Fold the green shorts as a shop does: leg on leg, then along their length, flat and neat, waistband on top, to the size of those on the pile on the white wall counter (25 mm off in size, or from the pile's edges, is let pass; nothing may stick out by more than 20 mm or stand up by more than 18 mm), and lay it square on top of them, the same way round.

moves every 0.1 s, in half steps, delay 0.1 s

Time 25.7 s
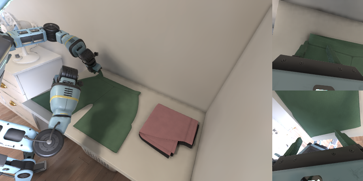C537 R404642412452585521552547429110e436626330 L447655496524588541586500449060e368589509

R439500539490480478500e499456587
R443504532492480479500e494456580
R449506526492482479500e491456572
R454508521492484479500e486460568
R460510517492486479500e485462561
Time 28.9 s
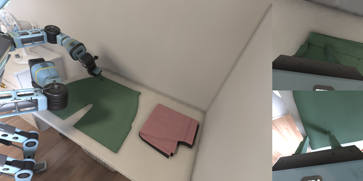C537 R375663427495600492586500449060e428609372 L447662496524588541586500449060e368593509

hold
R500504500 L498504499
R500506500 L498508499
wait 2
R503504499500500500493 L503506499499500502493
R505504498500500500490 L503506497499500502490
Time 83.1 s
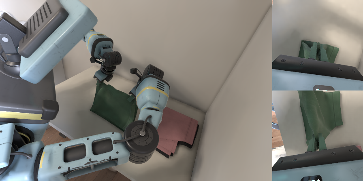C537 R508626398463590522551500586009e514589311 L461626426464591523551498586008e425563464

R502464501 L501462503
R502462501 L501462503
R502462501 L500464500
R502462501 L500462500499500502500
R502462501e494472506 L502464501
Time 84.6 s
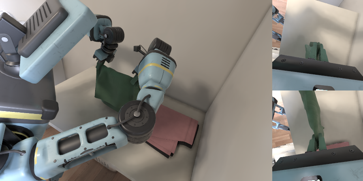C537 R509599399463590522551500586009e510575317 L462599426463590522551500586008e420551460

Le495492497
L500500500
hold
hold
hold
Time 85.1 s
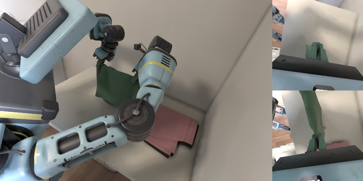C537 R509597399463590521551500586009e510574317 L462598426463590522550500586008e420550459

hold
hold
hold
hold
hold
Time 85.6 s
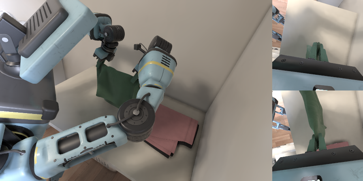C537 R509597399463590521551500586009e510574317 L462598426463590522550500586008e420550459

hold
B500499497
B503496486
B507491469
B511486453
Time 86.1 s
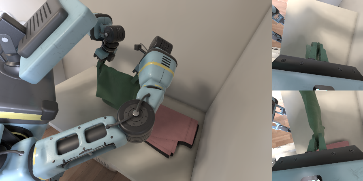C537 R510597397464591522552500585009e510574315 L464598425464591522552500585008e423550459

B514483442
B515481437
B514481438
B512483445
B509488458
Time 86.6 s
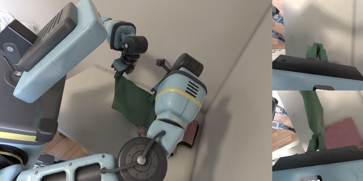C537 R531598364469590529569500572009e513574284 L491598401469590529569500573008e458550443

B506493473
hold
hold
hold
hold
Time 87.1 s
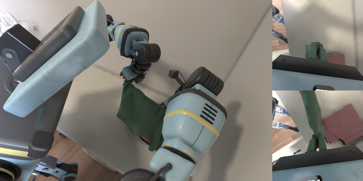C537 R537597350472590532575500566009e512574272 L500598391472590532575500566008e471550435

hold
hold
hold
hold
R500500500
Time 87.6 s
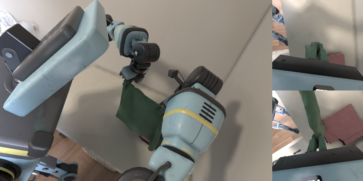C537 R537597350472590532575500566009e512574272 L500598391472590532575500566008e471550435

hold
hold
hold
hold
hold
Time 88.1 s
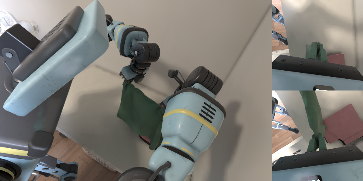C537 R537598351472590532575500566009e512574272 L500598391472590532575500566008e471550435

hold
hold
hold
hold
hold
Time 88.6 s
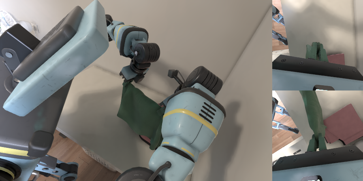C537 R537598351472590532575500566009e512574272 L500598391472590532575500566008e471550435

hold
hold
hold
hold
hold
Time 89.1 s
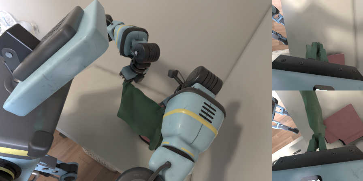C537 R537598351472590532575500566009e512574272 L500598391472590532575500566008e471550435

hold
hold
hold
hold
hold
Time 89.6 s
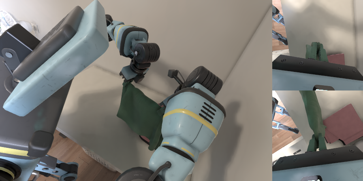C537 R537598351472590532575500566009e512574272 L500598391472590532575500566008e471550435

hold
hold
R502500500 L505500505500502500500
R504500503500504498500 L510498512500504498500
R503500505500506498500 L515498517500508498500
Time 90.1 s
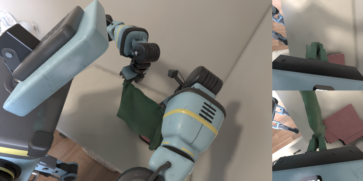C537 R537598351472590532575500566009e512574272 L501598391472590532575500566008e471550436

R505498505502508498500 L519498518502510498500
R507498505503512496500 L523500519503510496500
R509498506503514496500 L527500519503512496500
R509498506503514496500 L530500522503514496500e496492497
R511498508503514494500 L534500525503516494500e491482494
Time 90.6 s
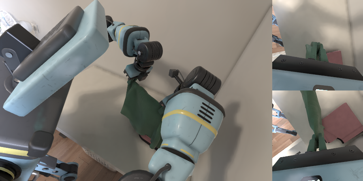C537 R538598352477591535580497560009e512574271 L506597396476591535580497560008e471552436

R513500507503516494500 L538498524503518493500e495488495
R515500507503518494500 L540498524505518493500
R517498507505518493500 L544500525506518491500
R517498507506518491500 L548500524506518491500
R517498507504520491500 L551498522504520491500
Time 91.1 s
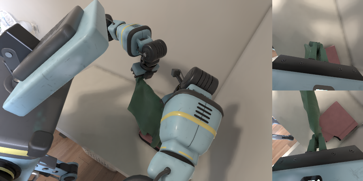C537 R542598354488590542588490546009e512574268 L517597403488590542588490546008e471550436

R517498507504520491500 L553498523504522489500
R519498506504520489500 L555500523504522489500
R521500506504522489500 L557500521504520489500
R521498506504522489500 L562498518505522487500
R522498504503522486500e496486491 L562498516505522485500e503500496
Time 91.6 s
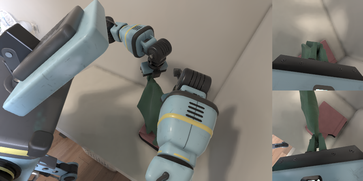C537 R547597357506589546594480528009e512573265 L532597409505589545594480528008e472552435

R522498504503522486500e495482493 L560498514503522484500
R522498504503522486500 L561498510503524484500
R522500504501522486500 L564500508501524484500
R522500502501522486500 L564500506501522486500e509520504
R520498502501522486500 L564498504499522484500
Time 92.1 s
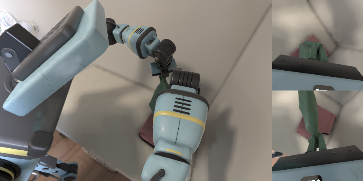C537 R553597358527586544594467507008e511570264 L549597412527586544594467507008e474554435

R520498500499522484500 L563498502499522484500
R520500500499522484500 L561498500499522484500
R520498500499522485500 L560500495499522484500
R519498498499522485500 L558500493499522484500
R519498496497520485500 L559498491497520483500
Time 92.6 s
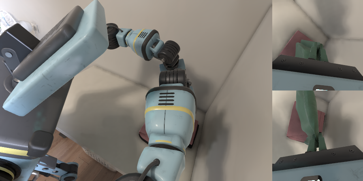C537 R559597358547580537588454489008e510567266 L566597412547581536588454488008e477559435

R517500495497520485500 L555498488495520483500
R517498495496520487500 L553498488495520485500
R515498495494518487500 L549500487497518485500
R516500493494518487500 L548498485497516485500
R516500493496516489500 L544498484494516487500
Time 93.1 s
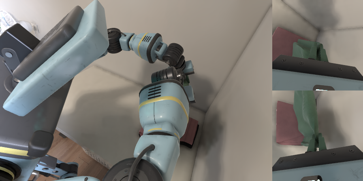C537 R564597358563574524578442475008e509564270 L581597409563574524578443474008e480564434

R514498492496516489500e494486519 L540498485494516489500
R511498494494514489500 L538500485494514489500
R511498494494512491500 L534498484496512489500
R509500494495512493500 L531498486496512489500
R507500493497512493500 L527498487496510491500
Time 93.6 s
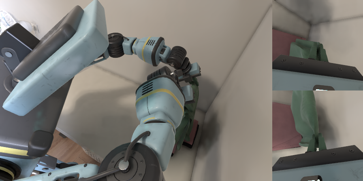C537 R568597356573568512567433468008e508562275 L592597405572568511568434467008e483568431

R507498495497510493500 L521500488495508493500
R505498495497508495500 L518498489497506493500
R503498496496504497500 L509498494499504496500
R500500498 L502498498
hold
